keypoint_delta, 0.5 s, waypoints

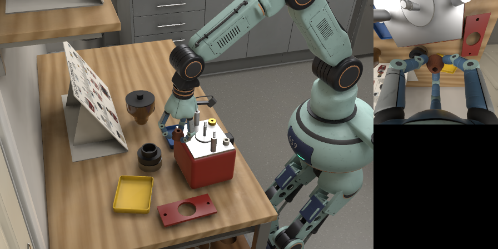R -8 809 996, -9 100 4, -31 1 -95, 33, tips 0 -26 146, 21 12 145, -20 12 145. Base. Camera 1002, 1 61 79, 100 -2 0

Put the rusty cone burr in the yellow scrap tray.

R395620420461495491452488529t500510496i489494495m511492495 B500500500
